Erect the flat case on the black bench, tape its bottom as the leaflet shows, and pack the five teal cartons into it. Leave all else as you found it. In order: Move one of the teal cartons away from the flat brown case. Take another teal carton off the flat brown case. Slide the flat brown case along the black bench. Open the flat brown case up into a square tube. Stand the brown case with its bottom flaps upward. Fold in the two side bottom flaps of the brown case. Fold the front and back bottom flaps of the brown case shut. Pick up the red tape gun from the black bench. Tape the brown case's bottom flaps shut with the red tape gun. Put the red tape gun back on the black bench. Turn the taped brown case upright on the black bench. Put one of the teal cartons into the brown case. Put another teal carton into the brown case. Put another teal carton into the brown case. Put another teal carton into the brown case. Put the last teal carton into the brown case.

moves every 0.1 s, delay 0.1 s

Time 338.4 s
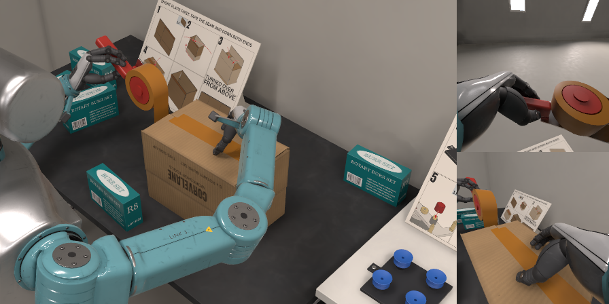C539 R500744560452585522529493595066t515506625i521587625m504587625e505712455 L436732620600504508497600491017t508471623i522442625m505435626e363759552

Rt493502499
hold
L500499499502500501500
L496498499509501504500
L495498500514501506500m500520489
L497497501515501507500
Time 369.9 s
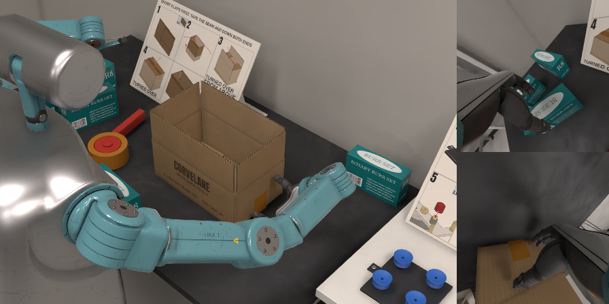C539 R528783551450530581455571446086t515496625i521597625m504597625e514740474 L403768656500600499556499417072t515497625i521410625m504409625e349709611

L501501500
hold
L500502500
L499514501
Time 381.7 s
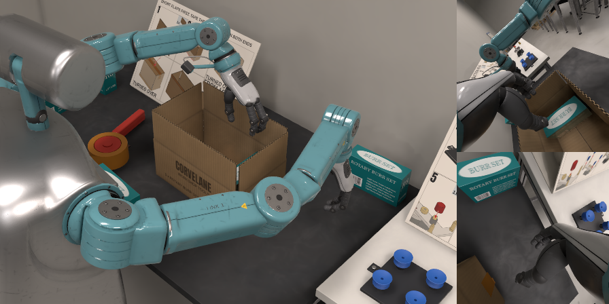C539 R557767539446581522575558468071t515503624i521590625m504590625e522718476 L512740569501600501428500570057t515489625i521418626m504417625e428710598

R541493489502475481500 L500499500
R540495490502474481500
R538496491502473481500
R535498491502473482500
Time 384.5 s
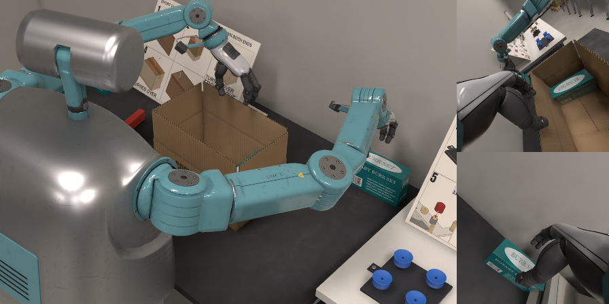C539 R596766579500600500567500575071t515503624i521590625m504590625e548720496 L508739598501600502414500550057t515489625i521418626m504417625e420710605

R507517497500499500500
R513533495
R510536496500499500500
R503527499
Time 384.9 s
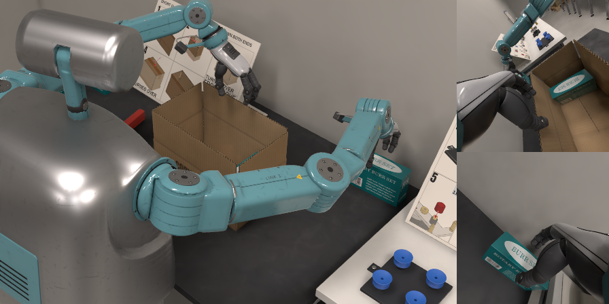C539 R599774578500600500566500575071t515503624i521590625m504590625e547722497 L508739598501600502414500550057t515489625i521418626m504417625e420710605

R500515500
hold
hold
Rt500505500i500497500m500497500
Rt500511500i500491500m500492500
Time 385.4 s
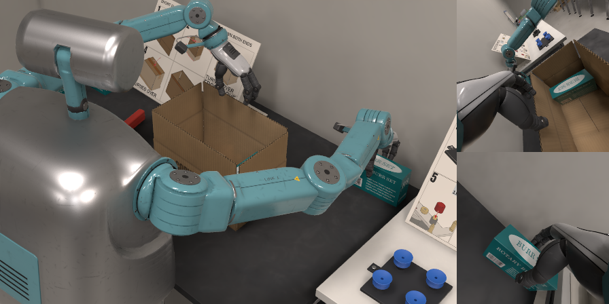C539 R600780578500600500565500576071t515503624i521590625m504590625e546725498 L508739598501600502414500550057t515489625i521418626m504417625e420710605

Rt500514500i500487500m500488500
Rt500513500i500488500m500488500
Rt500502500i500499500m500499500
Rt501509499i500495499m500499499
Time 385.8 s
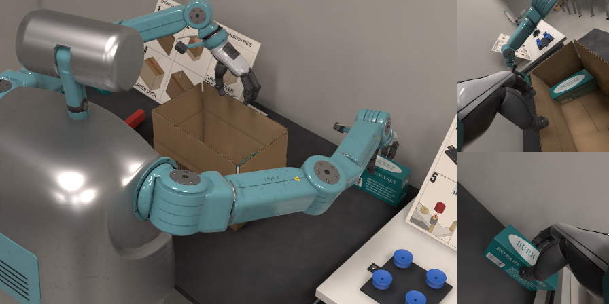C539 R600780578500600500565500576048t515516624i521579625m504580625e546725498 L508739598501600502414500550057t515489625i521418626m504417625e420710605

Rt501519497i500488498m500496499
Rt502526494i500483497m500492498
hold
Rt502526493i499481496m500490498
Rt502526494
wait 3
R498480498500497500500
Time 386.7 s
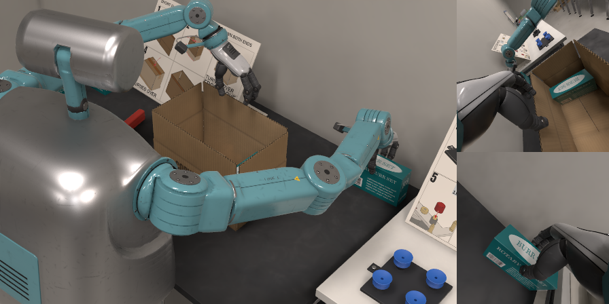C539 R600780578500600500565500576044t515519624i521577625m504578625e546725498 L508739598501600502414500550057t515489625i521418626m504417625e420710605

R495460496500492500500
R487446491501484500500
R477445485500476500500
R471445483500474500500e514482469
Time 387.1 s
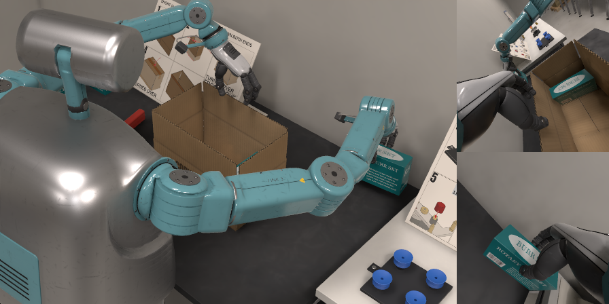C539 R597767576500600500556500583043t515519624i521577625m504577625e550721492 L508739598501600502414500550057t515489625i521418626m504417625e420710605

R467447483500474500500e511481474
R463449483500475501500
R461450484500476501500
R459452484500476501500
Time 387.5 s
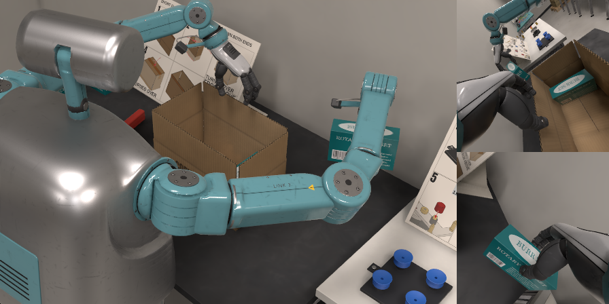C539 R581743568501600500518500598043t515519624i521577625m504577625e555713479 L508739598501600502414500550057t515489625i521418626m504417625e420710605

R457453484500475501500
R455456483499474501500
R454460483499472500500
R456468484500470500500
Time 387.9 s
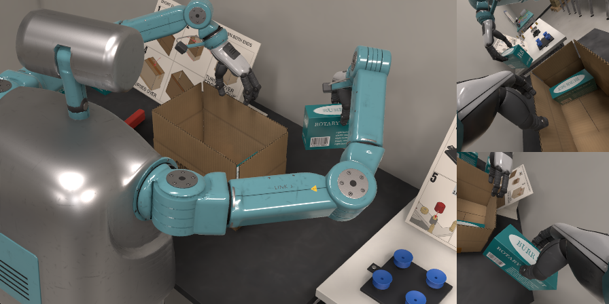C539 R566726562500600500487500599043t515519624i521577625m504577625e555709477 L508739598501600502414500550057t515489625i521418626m504417625e420710605

R460479485500469501500
R469496487500469501500e499499505
R478509490499470501500
R488509494499481501500
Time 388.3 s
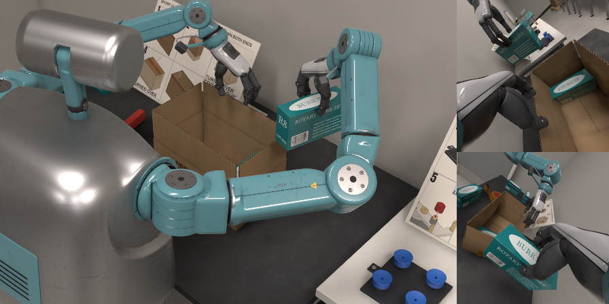C539 R549718556501600501446500584043t515519624i521577625m504577625e555707478 L508739598501600502414500550057t515489625i521418626m504417625e420709605

R495503499500493501500
hold
hold
hold
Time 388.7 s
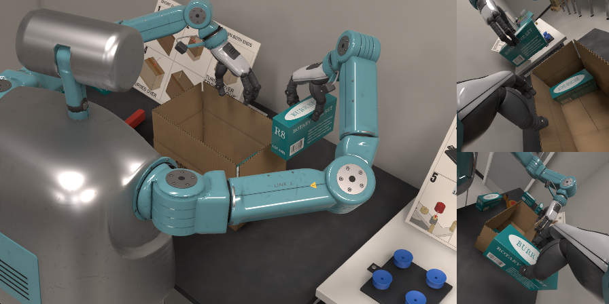C539 R546720555500600500432500574044t515519624i521577625m504577625e555708479 L508739598501600502414500550057t515489625i521418626m504417625e420709605

B500503500
B499511501
R499499500 B498523503
B497535505
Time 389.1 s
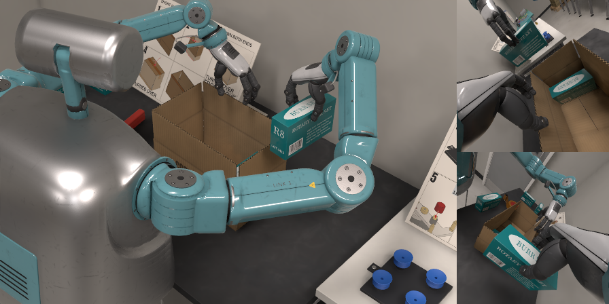C539 R544721557500600500432499574043t515519624i521577625m504577625e551708482 L505740599501600502413500550057t515489625i521418626m504417625e415709608

B497545506
B496553507
B495559508
B495562508
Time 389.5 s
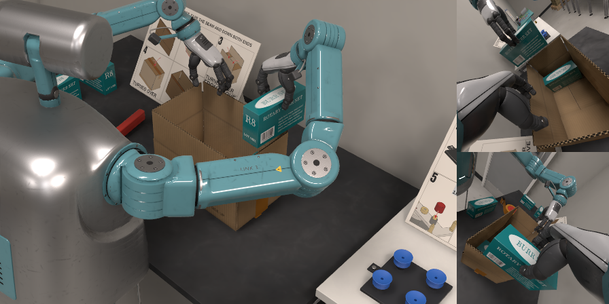C539 R528721568500600500431500573043t515519624i521577625m504577625e538708493 L488740611501600502413500549057t515489625i521418626m504417625e400709616

B495563508
B495561508
B496557508
B496552507
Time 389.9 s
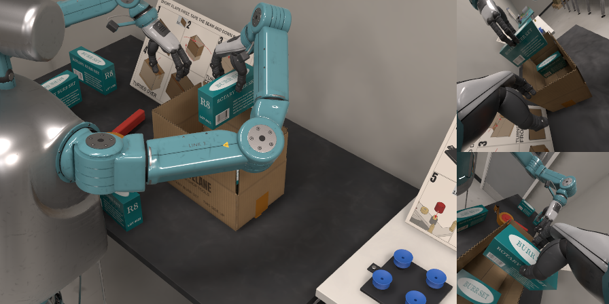C539 R498721588500600500429500571043t515519624i521577625m504577625e508708515 L458739629501600502411500546057t515489625i521418626m504417625e367709634

B497544506
Rt501526493i500482497 B498533505
B498522503
B499511501
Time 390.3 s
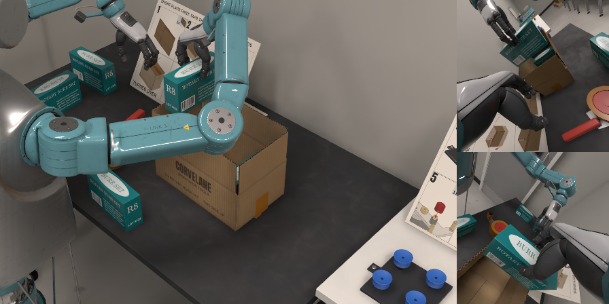C539 R481720600500600500428500569043t515519624i521577625m504577625e495708525 L440739640501600502410500544057t515489625i521418626m504417625e351709642

hold
hold
hold
Rt502525494i499483497m501492498
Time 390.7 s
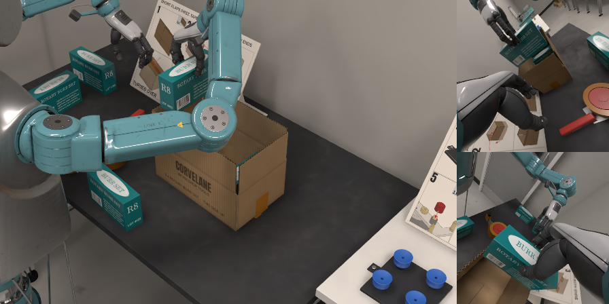C539 R481721600500600500428500569044t514519624i521577625m504578625e494708525 L439740640501600502410500545057t515489625i521418626m504417625e351709642

hold
Rt502524494
Ri499484497
Rt502523495
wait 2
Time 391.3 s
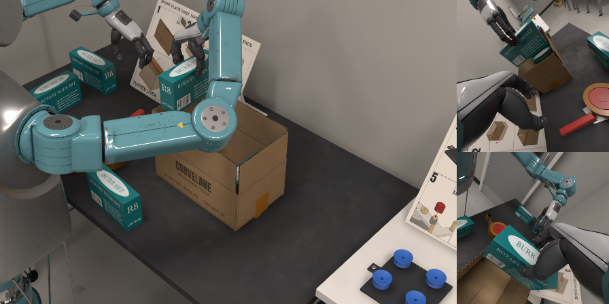C539 R480721600500600500428500569044t515518624i521577626m505578625e494708525 L439739640501600502410500544057t515489625i521418626m504417625e351709642

R505513499499501501500
R509528498498502501500
R508539499499502501500
R503543500
